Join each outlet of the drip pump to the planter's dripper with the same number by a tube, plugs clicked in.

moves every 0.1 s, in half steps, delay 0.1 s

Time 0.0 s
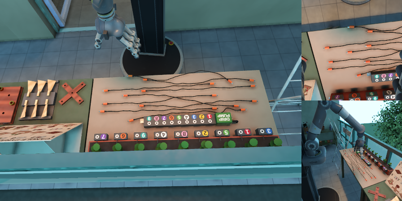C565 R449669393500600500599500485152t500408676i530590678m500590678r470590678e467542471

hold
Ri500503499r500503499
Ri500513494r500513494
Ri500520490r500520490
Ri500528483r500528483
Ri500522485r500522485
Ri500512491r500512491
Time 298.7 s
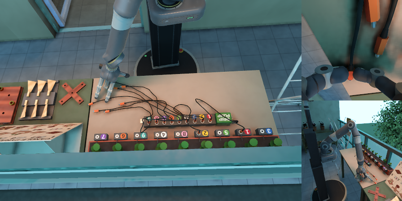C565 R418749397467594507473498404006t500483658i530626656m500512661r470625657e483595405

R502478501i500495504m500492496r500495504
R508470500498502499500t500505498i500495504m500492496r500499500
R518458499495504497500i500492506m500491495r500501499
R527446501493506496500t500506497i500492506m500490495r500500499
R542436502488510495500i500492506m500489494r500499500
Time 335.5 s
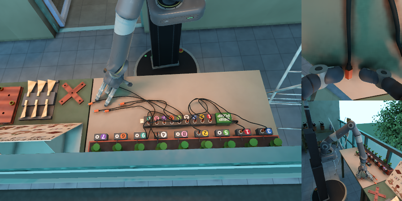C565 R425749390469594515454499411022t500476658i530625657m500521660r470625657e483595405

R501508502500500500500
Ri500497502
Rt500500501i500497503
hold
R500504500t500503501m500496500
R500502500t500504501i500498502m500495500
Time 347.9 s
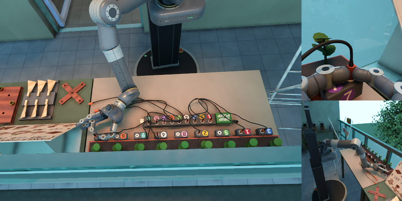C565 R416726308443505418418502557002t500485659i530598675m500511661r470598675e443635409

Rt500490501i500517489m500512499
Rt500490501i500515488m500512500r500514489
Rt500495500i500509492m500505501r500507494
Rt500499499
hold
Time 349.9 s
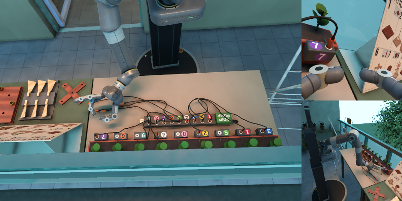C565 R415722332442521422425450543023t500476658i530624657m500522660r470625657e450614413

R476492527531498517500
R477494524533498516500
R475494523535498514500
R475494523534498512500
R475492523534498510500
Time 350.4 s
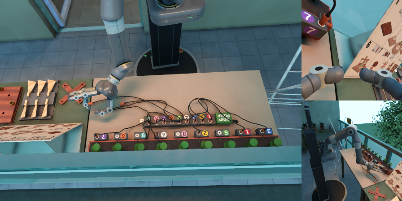C565 R409721339440536429433429521023t500476658i530624657m500522660r470625657e458602414

R476494521534496510500
R476494519535494509500
R476494519535494507500
R476494521534494506500
R476496521534492506500
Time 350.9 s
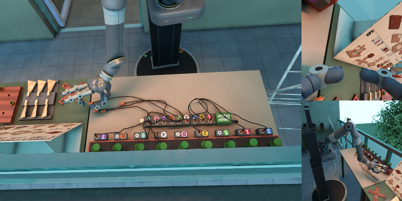C565 R402720345439552440440421492023t500476658i530624657m500522660r470625657e467593415

R476496519534492504500
R476498519533490502500
R478498518533488502500
R478500518533486502500
R479504516533486500500
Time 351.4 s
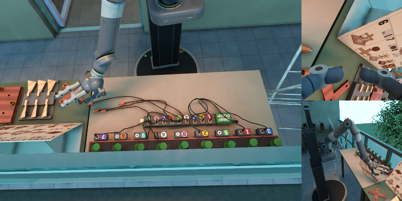C565 R395719350443568453445426461023t500476658i530624657m500522660r470625657e473588416

R479506516532484498500
R479508516531482498500
R481512515529482499500
R485516514528480497500
R487516512528480497500
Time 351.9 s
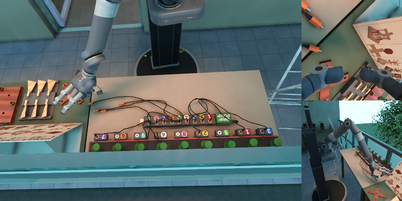C565 R390722355451580466454443432023t500476658i530624657m500522660r470625657e474589415

R486516510528478497500
R489520507526476497500
R493522506524476498500
R495520505524476498500
R497520503524474498500
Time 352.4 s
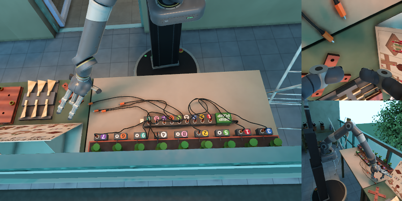C565 R387728358460589478471465411023t500476658i530624657m500522660r470625657e468593415

R498522501522472498500
R498522501520472499500
R501522502520472499500
R500520500521472501500
R500520500519472501500
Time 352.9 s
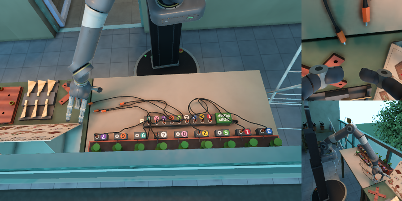C565 R387734358465593488497486401023t500476658i530624657m500522660r470625657e462598414

R502522499516472500500
R500522500513478501500
R500522500508488500500
R502514499504494501500
Rr500499501
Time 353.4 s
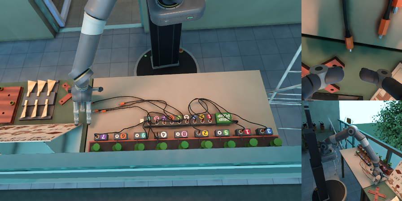C565 R387740358467594493517498401023t500476658i530624657m500522660r470625657e460604411

R500502500
Rr500500501
R500500500
hold
R502502499500498500500
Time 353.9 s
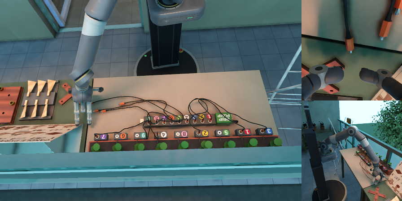C565 R387741358466594493517499402023t500476658i530624657m500522660r470624658e460604411

R502510499500494500500r500502498
R502518499500490500500r500502498
R503522497500486500500
R503526497500486500500
R502528499500486500500
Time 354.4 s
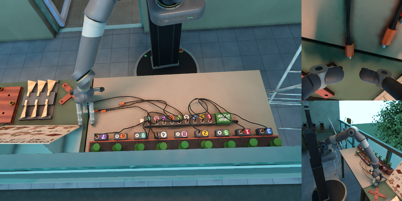C565 R388745358467594490526499403023t500476658i530624657m500522660r470622659e458606411

R507524502500490500500r500503497
R516514506
R525506508i500498502
R527502509500500500500i500498502
R525502508i500498502
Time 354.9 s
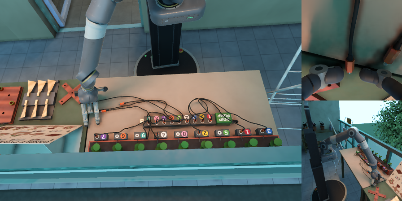C565 R392749359468594488531498405023t500476658i530626656m500522660r470622659e457607411

R520504507i500498502
R514506505
R509506504
R507506504
Rt500500501m500499500
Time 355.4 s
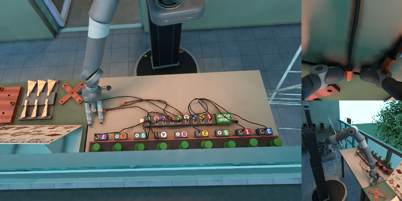C565 R396749360468594487531497405023t500476657i530626656m500522660r470622659e460605410

Ri500497503
hold
Ri500496504
R502504499t500504501i500497502m500495500r500503498
R502502499i500498501
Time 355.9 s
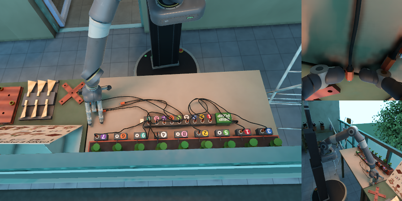C565 R396749361468594487531497405021t500477657i530626656m500521660r470622659e460605410

R502502499i500499501m500495500
Rt500504500m500495500
Rt500504500m500495500
R500502500m500495500
Rt500504500m500495500
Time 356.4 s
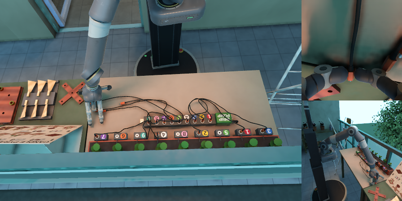C565 R396749361468594487531497405008t500482658i530626656m500513660r470624657e460604410

Rt500499499m500499499
R500500500t500502498i500498502m500496497r500497502
R500496500t500503498i500496503m500494497r500495504
R500488500i500496504r500495504
R502478499500500500500t500504499i500496504m500494498
R506470500500502500500t500504498i500494505m500494497r500497503
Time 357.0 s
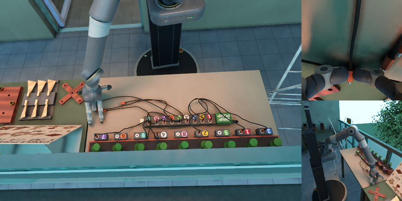C565 R396748361468594487531498405005t500483658i530623659m500511660r470620660e461603411

R517460504497506497500t500505497i500496503m500493496r500496504
R531450507494512493500t500506498i500496503m500492496r500493505
R542440512491518490500t500506497i500499501m500491495r500492506
R555434513488524487500i500499500m500490495r500493505
R562432515488528485500t500506496m500489494r500493505
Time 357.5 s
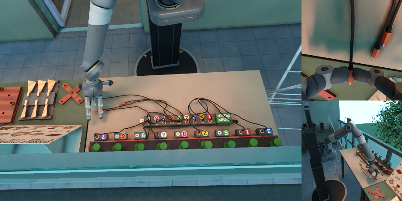C565 R403736362471595486523492403004t500484658i530613667m500511660r470613666e465593417

R566432516485528483500t500507496r500495503
R570432515485528483500i500495503m500488493r500498501
R572434514484528486500t500508496i500493504m500487493
R579442510484530486500i500495503m500487492r500500499
R584450505483528484500t500509495m500486491
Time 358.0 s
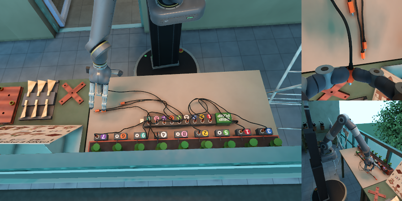C565 R422717366479595478494476403003t500484658i530609669m500511660r470607670e475575432

R589460500481528484500m500485491
R594470496482528486500m500484490
R599480491482526486500
R599488485480526487500t500510494i500499501m500483489r500499501
R596494479478526487500
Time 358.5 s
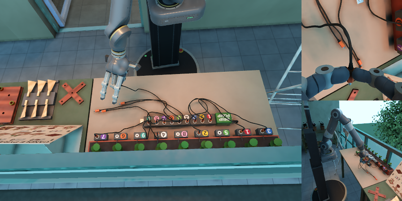C565 R445707366484593467467464413003t500484658i530607670m500511660r470606670e488565444

R597496475478524487500t500511493i500498501m500482488r500498502
R593496468478524487500
R590496458478522487500t500512493i500497501m500480487r500498502
R591498454478520487500
R592496456479520489500t500513492i500498502m500479486r500497501
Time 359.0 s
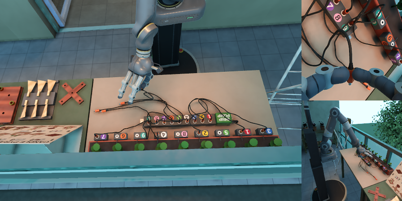C565 R474705357485586451441452435003t500484658i530604671m500511660r470605671e499563444

R593496459477520490500i500498501r500499500
R594496465477518490500t500514492i500497502m500478485r500499500
R596496471478516487500t500514491m500477484r500498501
R597496477478516487500e523512476
R601496484477516490500t500515491i500498501m500476483r500496502
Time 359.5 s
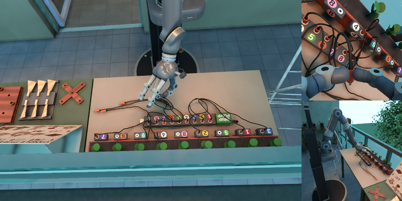C565 R500704346483575436425448459003t500484658i530601673m500511660r470602673e508565438

R601498490477516490500
R602498496474516488500t500516490i500497501m500475482r500497502
R601496501474516486500
R599496507474516486500i500497501m500473481r500497501
R596496512471516485500
